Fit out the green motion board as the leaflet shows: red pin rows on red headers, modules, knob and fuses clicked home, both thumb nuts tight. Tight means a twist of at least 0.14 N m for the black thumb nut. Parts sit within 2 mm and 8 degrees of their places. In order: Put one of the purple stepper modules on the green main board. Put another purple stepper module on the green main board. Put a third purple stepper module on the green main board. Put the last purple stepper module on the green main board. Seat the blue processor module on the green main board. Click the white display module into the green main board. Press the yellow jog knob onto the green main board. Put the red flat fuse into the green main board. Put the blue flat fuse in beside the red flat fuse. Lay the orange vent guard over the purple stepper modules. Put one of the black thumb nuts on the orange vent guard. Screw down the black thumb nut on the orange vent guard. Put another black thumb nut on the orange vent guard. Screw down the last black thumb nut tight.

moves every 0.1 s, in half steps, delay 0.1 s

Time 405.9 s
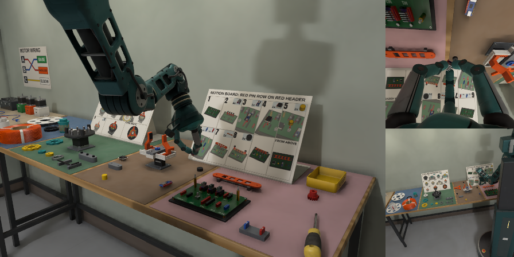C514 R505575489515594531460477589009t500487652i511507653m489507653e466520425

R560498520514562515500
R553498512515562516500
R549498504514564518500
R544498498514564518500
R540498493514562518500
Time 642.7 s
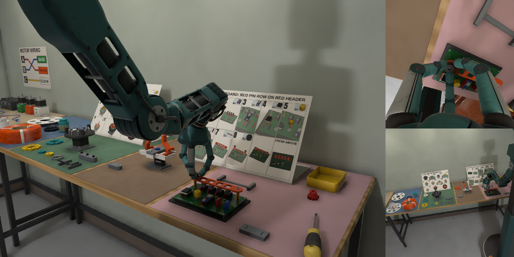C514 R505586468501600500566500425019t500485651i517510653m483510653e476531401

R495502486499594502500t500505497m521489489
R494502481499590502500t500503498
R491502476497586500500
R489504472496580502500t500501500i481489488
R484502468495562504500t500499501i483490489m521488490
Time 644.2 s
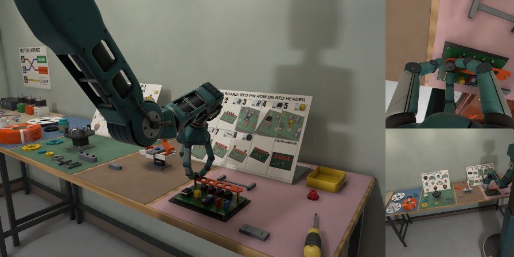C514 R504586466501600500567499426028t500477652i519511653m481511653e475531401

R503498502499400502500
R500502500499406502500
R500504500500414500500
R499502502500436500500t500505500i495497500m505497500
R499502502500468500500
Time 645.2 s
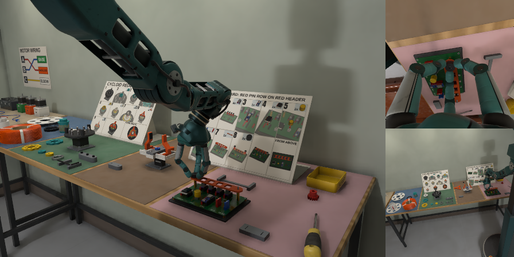C514 R504586467500600500598500522018t500483652i516509653m485509652e485514417

hold
Rt500511495i484491491
hold
Rm515491492
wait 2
R500500500500528500500
R500500500500558500500
R500500500500574500500
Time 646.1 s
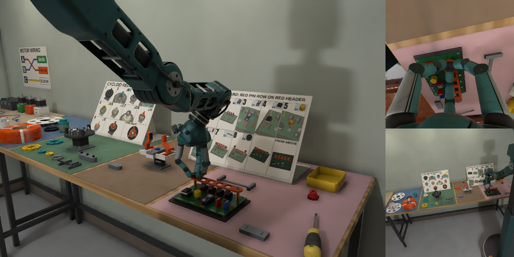C514 R504587467500600500599500514016t500484651i515508652m486508652e484516416

R501500498502578501500
R501500498502584501500
R498500499500590500500
R498500499500592500500
R500500500503592500500
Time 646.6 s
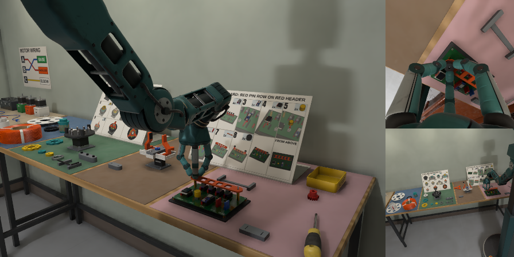C514 R504587467500600499582499443016t500483652i515508652m487508652e479528404

R500500500501592498500
R498500499501590498500
R500500500501586498500
R500500500500582500500
R500500500500578500500
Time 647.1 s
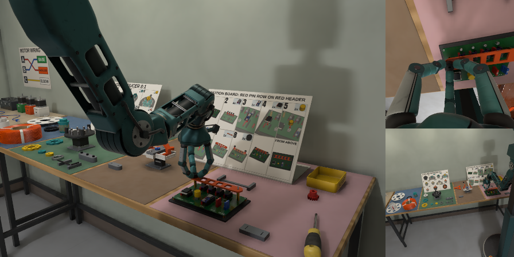C514 R504587467500600500513500401016t500482652i514508652m487507652e469536395

R499500502501568498500t500513494i487491492m514491492
R502500501501540498500i487491492m513491492
Ri487491492m513491492
R499500502500504500500t500514493i487491492m514491491
Ri487491492m514490491
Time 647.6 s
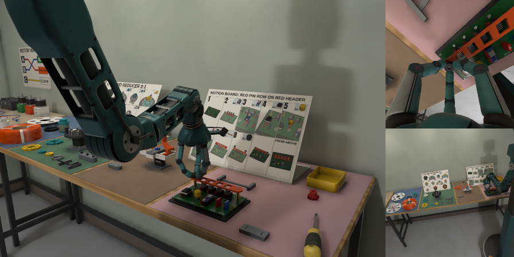C514 R504587466500600500468500405016t500482652i514508651m486508652e465538393

Ri488491492m514490491
Rt500510496i491493495m511492494
Rt500503498i497497498m504497498
Rt500499500i501500500m499500500
Rt500499500m499501500
R500500500t500498500i501501500m498501500
Rt500498500
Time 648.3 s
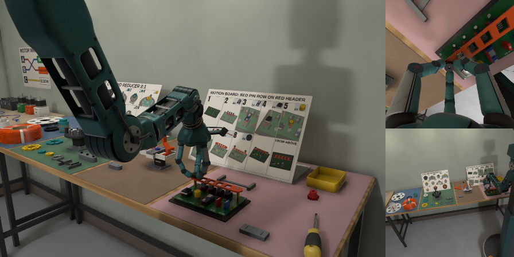C514 R504587467500600500467500406020t500481652i516509652m484509652e465538393

hold
R500500500t500500499i501500500
R500500500500494500500t500501500
R500498500500468500500
R501496498500436500500
R501496498500416500500t500499500i501500500m498501500
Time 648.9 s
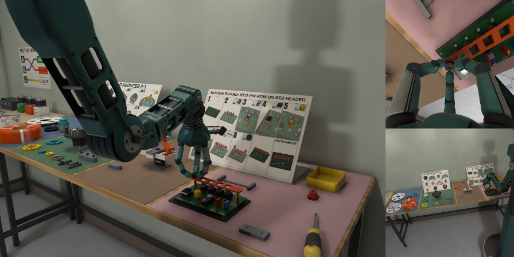C514 R504586467500600500483500401022t500480652i517510652m484509652e466538394

R500498500499406502500
R502500501499400502500
R502500501500396500500
R502500501500394500500i501500500
R503500500500394500500
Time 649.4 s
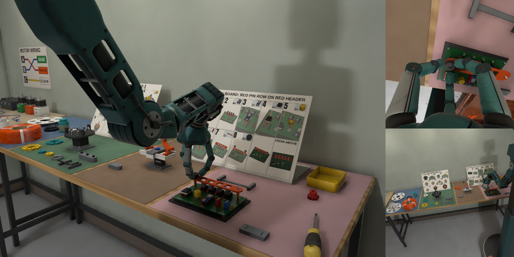C514 R504586467501600500568499426025t500479652i518510652m482510652e475532400

R502500501499398502500
R502500501499402502500
R502502501500410500500i501500500m499500500
R500504500500422500500t500502500i498499500m502499500
R497502500499454502500t500504500i496498500m504498500
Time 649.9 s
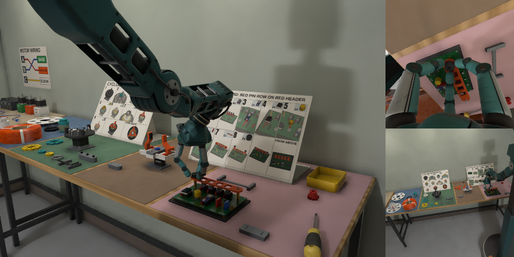C514 R504587466500600500600500508025t500479652i518511652m482510652e484519413

R499500502497484500500
Rt500504500i501500500m503498500
Rt500501500i497498499m502499499
Rt500505497i491495495m507496496
Rt500508496i487492493m511494494
Ri488493494
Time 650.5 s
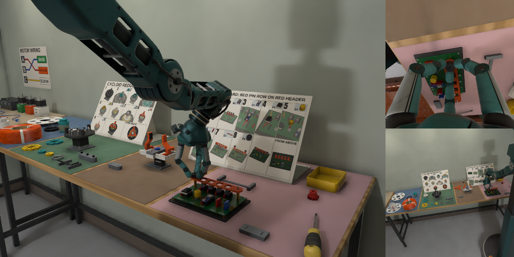C514 R504586467500600499598500521019t500483652i516509652m485509652e485513418

R500500500501504498500
R500500500501528498500
R500500500502554501500
R500500500502572501500
R501500498500580500500t500508496i488493494m512493494
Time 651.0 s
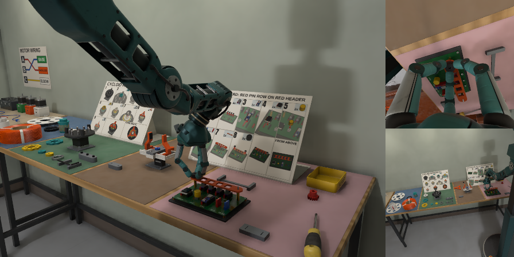C514 R504587467500600500600500501017t500483651i515509652m486508651e484518414

R498500499500584500500t500510495i486492493m513492493
R498500499501588498500t500512494i485491491m514492492
R498500499501590498500
R500500500503592500500
R498500499502592501500i486491492
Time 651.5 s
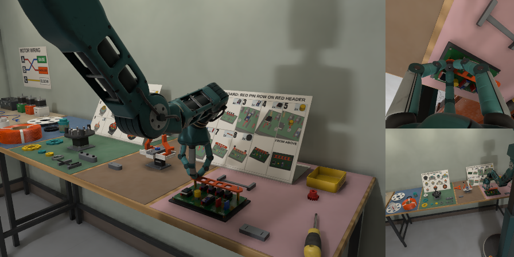C514 R504587467501600499571499430016t500483651i514508651m486508651e477530402

R498500499500590500500
R500500500500588500500
R500500500501584498500
R500500500501576498500
R500498500500566500500
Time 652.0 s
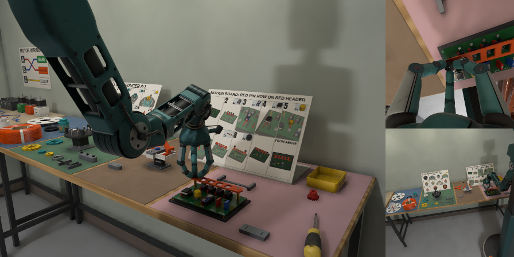C514 R504587467500600500498500400016t500483651i514508651m486508651e468537394

R500500500500540500500
R500500500501516498500
hold
hold
Rt500509496i490493495m510493495
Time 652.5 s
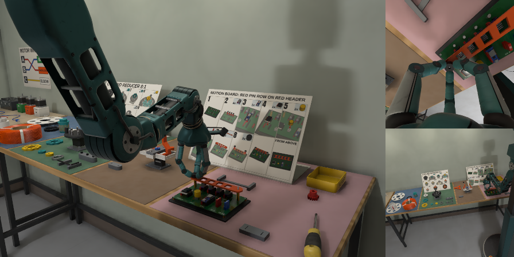C514 R504587467500600500467501406016t500483652i514508651m486508651e465538393

Rt500503498i497498498m504498498
Rt500499500i501500500m499500500
Rt500499500i501501500
Rt500499500i501501500m499501500
R500500500t500498500i502501500m498501500
Rt500498500
hold
Rt500499500i502501500m498501500
Rt500499500i502501500m497501500
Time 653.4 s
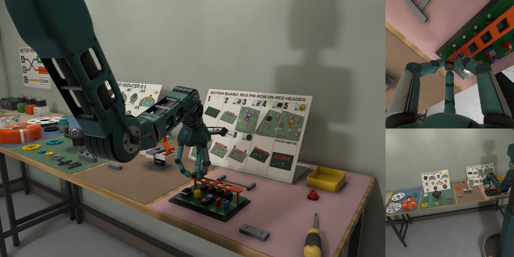C514 R504587467500600500467500406025t500479652i518510652m482510652e465538393

Rt500498500i502501500
Rm498501501
Ri501501501
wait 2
R500498500500492500500t500500501
R500496500499482502500
R500492500500468500500
R500488500500454500500
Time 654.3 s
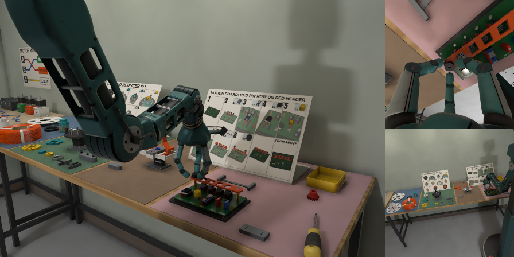C514 R504586467500600500473500404030t500477653i520511653m480512653e465538394

R501482498500446500500
R501476498501442498500t500498500i502501500m498501500
R504466491509448492500t500497500i503502500m497502500
R509460482516456485500
R511468468519456482500
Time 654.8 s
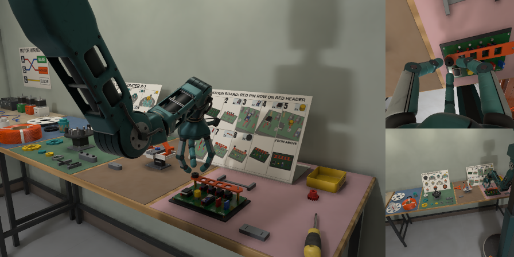C514 R505580466503600503520503402033t500475653i521512653m479512653e469537394

R513480462516450479500
R517490460511446478500
R519496462506444479500
R517500463501446478500
R516502469500454480500
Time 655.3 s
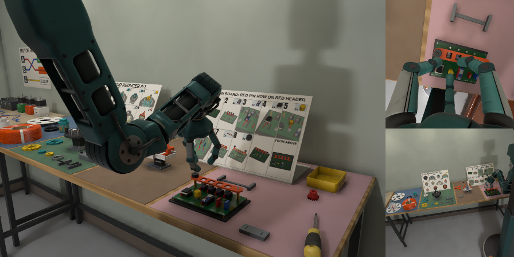C514 R509575457515596522564507423036t500474653i523513653m477513653e468540385

R511504476501466486500
R506502485500478490500
R503500492499490494500
hold
R500500500500500500500
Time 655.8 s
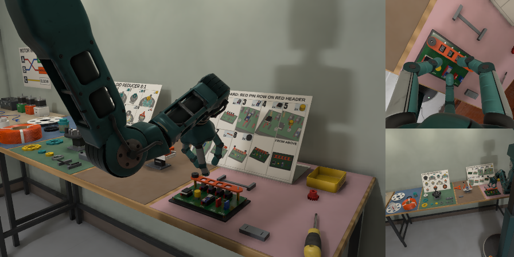C514 R512575452520594528583499444036t500474653i523513653m477513653e468540383

hold
R500500500
B500500503
B500500509
B500500516
B500500522
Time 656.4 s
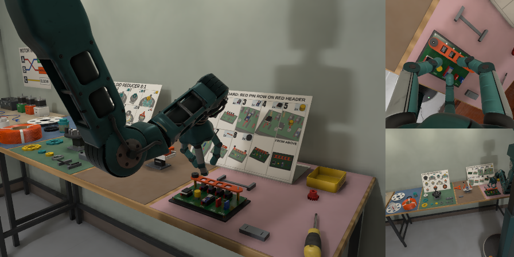C514 R510575453520594528584499446036t500474653i523513653m477513653e468540383

R499500502 B500500528
B500500534
B500500540
B500500545
B500500550
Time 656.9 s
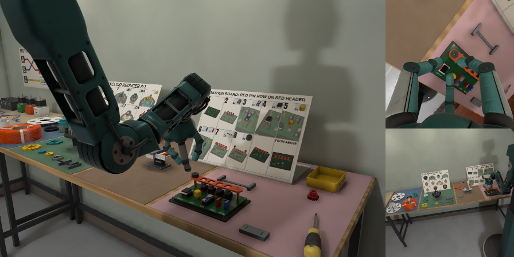C514 R496575462516594531590499456036t500474653i523513653m477513653e464540387

R499500502 B500500555
B501500560
B501500565
B500500569
R498500499 B500500572
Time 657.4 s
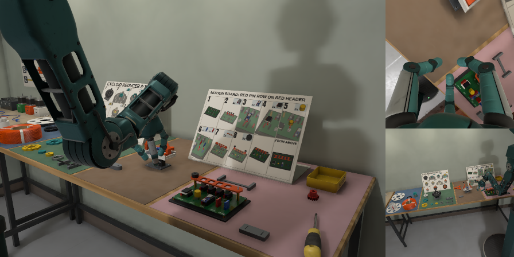C514 R470575473509594533597499477036t500474653i523513653m477513653e455540392

B500500574
B501500578
B501500581
B500500583
R499500502 B500500584
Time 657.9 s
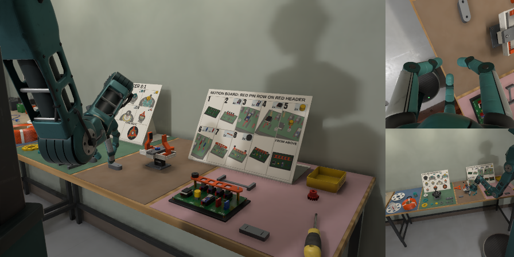C514 R432575478499594535600499506036t500474653i523513653m477513653e441540396

B500500585
B501500585
B501500586
B501500586
B500500585
